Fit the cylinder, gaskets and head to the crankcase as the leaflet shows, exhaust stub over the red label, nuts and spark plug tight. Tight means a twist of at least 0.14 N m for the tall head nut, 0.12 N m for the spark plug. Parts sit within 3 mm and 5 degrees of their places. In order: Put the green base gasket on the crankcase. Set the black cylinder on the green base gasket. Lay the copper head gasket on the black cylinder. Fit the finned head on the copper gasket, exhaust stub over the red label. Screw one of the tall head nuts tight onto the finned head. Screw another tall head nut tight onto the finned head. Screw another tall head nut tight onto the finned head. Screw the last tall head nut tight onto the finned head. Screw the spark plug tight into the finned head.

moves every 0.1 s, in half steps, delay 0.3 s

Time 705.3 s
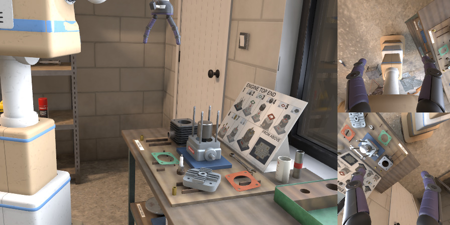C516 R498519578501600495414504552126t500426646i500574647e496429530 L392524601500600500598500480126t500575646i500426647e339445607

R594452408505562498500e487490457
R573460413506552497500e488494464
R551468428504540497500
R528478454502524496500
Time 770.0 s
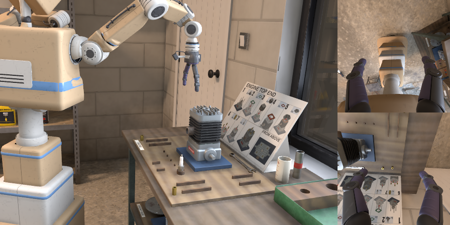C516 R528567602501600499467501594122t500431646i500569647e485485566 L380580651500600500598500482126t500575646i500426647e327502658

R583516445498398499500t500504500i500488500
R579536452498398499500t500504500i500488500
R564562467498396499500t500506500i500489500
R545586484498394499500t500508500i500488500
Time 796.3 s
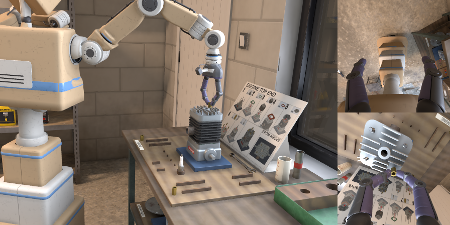C516 R544574559500600500446500584008t500488646i500512646e484484563 L380580651500600500598500482126t500575646i500426647e327502658

R496496498500616500500
R496496498500618500500
R498496499500620500500
R496496498500618500500
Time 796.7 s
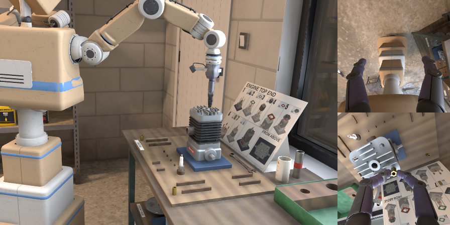C516 R544574559500600500526500597008t500488646i500512646e484486560 L380580651500600500598500482126t500575646i500426647e327502658

R496496498501616498500
R496496498501616498500
R498496499502614501500
R498496499502618501500e515522502
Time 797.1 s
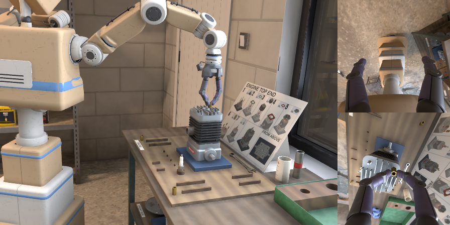C516 R544574559501600500594500535008t500488646i500512646e486491555 L380580651500600500598500482126t500575646i500426647e327502658

R496496498500610500500
R496496498500572500500
R496496498500528500500
hold
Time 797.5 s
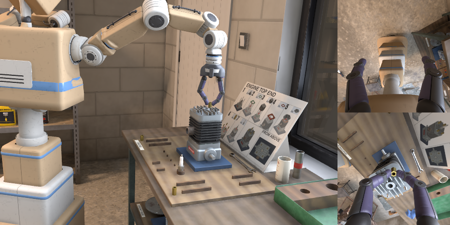C516 R544574559500600500593500464008t500488646i500512646e488494554 L380580651500600500598500482126t500575646i500426647e327502658

hold
R496494498t500510496i500486494
R496490498500492500500t500503498i500495498
R496490498500452500500t500499500i500501500
R496492498501410498500t500497500i500503500
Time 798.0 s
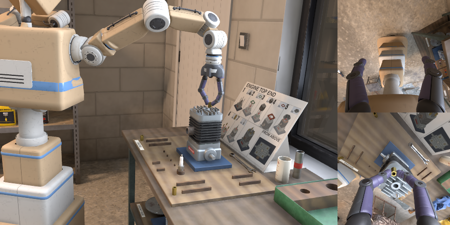C516 R544574559500600500584500445008t500488646i500512646e489496553 L380580651500600500598500482126t500575646i500426647e327502658

R496494500501386498500t500496500i500505500
R496498498500382500500t500495500i500505500
R496498498500382500500
R496498498500382500500t500499500i500502500
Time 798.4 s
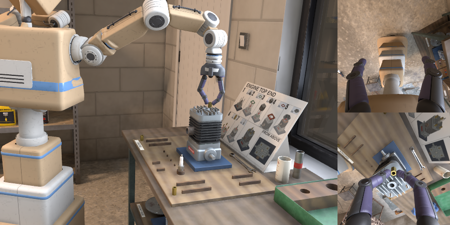C516 R545573559500600500599500484013t500485646i500514647e487492554 L380580651500600500598500482126t500575646i500426647e327502658

R496496498500380500500
R496496498500378500500e494482524
R496496498501380498500
R496496498501380498500
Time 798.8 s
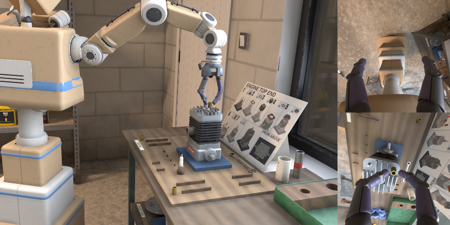C516 R544574559500600500584500554021t500481646i500518647e486490556 L380580651500600500598500482126t500575646i500426647e327502658

R498498499500382500500
R498498499500382500500
R496498498500380500500
R496496498501380498500
